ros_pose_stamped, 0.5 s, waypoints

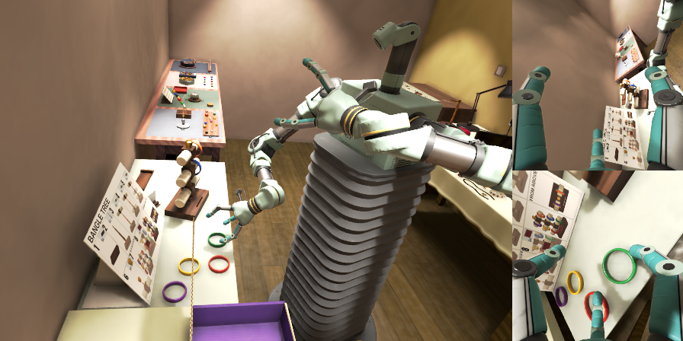R 502 -173 80, 64 -37 -67, -58 34 -74, 104, tips 0 -60 147, 52 30 147, -52 30 147. L 445 121 668, 1 -100 -7, -92 2 -40, 142, tips 0 82 147, 71 -41 147, -71 -41 147. Base. Camera 913 712 890, -45 -74 -49, -88 46 11
right_pose: {position: {x: 0.5018, y: -0.1730, z: 0.0799}, orientation: {x: -0.458, y: 0.791, z: -0.350, w: 0.205}}
right_gripper: {position: 0.1036}
right_thumb: {thumb_x: 0.0000, thumb_y: -0.0598, thumb_z: 0.1466}
right_index: {index_x: 0.0519, index_y: 0.0297, index_z: 0.1468}
right_middle: {middle_x: -0.0517, middle_y: 0.0299, middle_z: 0.1467}
left_pose: {position: {x: 0.4454, y: 0.1212, z: 0.6683}, orientation: {x: 0.404, y: -0.609, z: 0.573, w: 0.371}}
left_gripper: {position: 0.1421}
left_thumb: {thumb_x: 0.0000, thumb_y: 0.0820, thumb_z: 0.1466}
left_index: {index_x: 0.0711, index_y: -0.0411, index_z: 0.1465}
left_middle: {middle_x: -0.0711, middle_y: -0.0410, middle_z: 0.1465}
base: {forward: 0.0000, left: 0.0000, turn_left: 0.000}

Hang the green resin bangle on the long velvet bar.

right_pose: {position: {x: 0.5152, y: -0.1820, z: 0.0412}, orientation: {x: -0.454, y: 0.792, z: -0.354, w: 0.205}}
right_gripper: {position: 0.1037}
right_thumb: {thumb_x: 0.0000, thumb_y: -0.0596, thumb_z: 0.1468}
right_index: {index_x: 0.0522, index_y: 0.0299, index_z: 0.1468}
right_middle: {middle_x: -0.0520, middle_y: 0.0300, middle_z: 0.1467}
left_pose: {position: {x: 0.4452, y: 0.1210, z: 0.6684}, orientation: {x: 0.405, y: -0.609, z: 0.572, w: 0.370}}
base: {forward: -0.0001, left: 0.0001, turn_left: 0.000}
